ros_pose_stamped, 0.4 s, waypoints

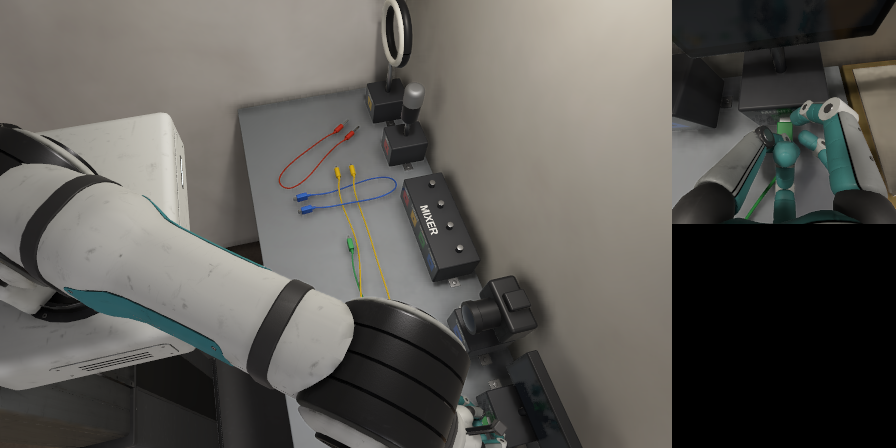R 575 -249 47, 74 5 -67, -56 -50 -66, 26, tips 0 16 124, 24 -8 141, 16 20 143, 13 -16 92, -26 -5 144. Base. Camera 291 -268 936, 11 49 -87, 97 -23 0
pose: {position: {x: 0.5746, y: -0.2486, z: 0.0475}, orientation: {x: -0.796, y: 0.447, z: -0.341, w: 0.226}}
gripper: {position: 0.0263}
thumb: {thumb_x: 0.0000, thumb_y: 0.0163, thumb_z: 0.1244}
index: {index_x: 0.0244, index_y: -0.0080, index_z: 0.1413}
middle: {middle_x: 0.0165, middle_y: 0.0204, middle_z: 0.1426}
ring: {ring_x: 0.0130, ring_y: -0.0164, ring_z: 0.0917}
little: {little_x: -0.0256, little_y: -0.0050, little_z: 0.1437}
base: {forward: 0.0000, left: 0.0000, turn_left: 0.000}

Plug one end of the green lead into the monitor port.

pose: {position: {x: 0.5666, y: -0.2500, z: 0.0457}, orientation: {x: -0.808, y: 0.432, z: -0.346, w: 0.203}}
gripper: {position: 0.0280}
thumb: {thumb_x: 0.0000, thumb_y: 0.0198, thumb_z: 0.1206}
index: {index_x: 0.0363, index_y: -0.0162, index_z: 0.1481}
middle: {middle_x: 0.0163, middle_y: 0.0203, middle_z: 0.1426}
ring: {ring_x: 0.0128, ring_y: -0.0168, ring_z: 0.0931}
little: {little_x: -0.0254, little_y: -0.0051, little_z: 0.1437}
base: {forward: 0.0002, left: 0.0000, turn_left: 0.000}
